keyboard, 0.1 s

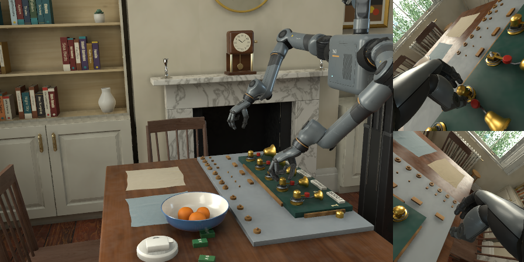R 204 472 1978, 1 100 0, -98 1 -20, 31, tips 17 23 123, 26 71 125, 6 71 124, -13 40 67. L 325 561 1463, 1 100 0, 99 -1 -17, 31, tips 17 -23 123, 26 -71 125, 6 -71 124, -13 -40 66. Base. Camera 654, -1 24 97, 100 3 0

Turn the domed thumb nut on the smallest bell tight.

R> x1 L> q11 x1
